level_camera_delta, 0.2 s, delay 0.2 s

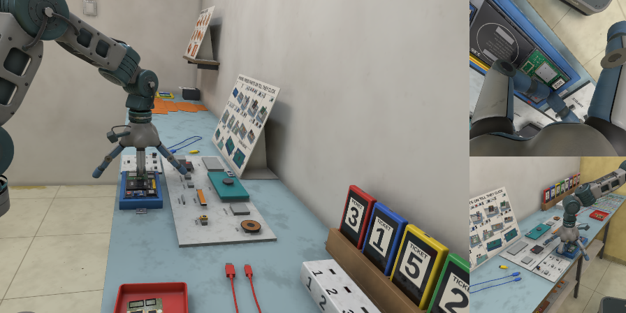R -227 371 861, 2 100 1, -28 0 96, 1, tips 0 -10 127, 116 0 145, 0 10 128, -120 0 142. Camera 389, 3 31 95, 99 -11 0

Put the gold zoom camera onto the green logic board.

R500498500500500500504t500498500i503500498m500502499r499500499
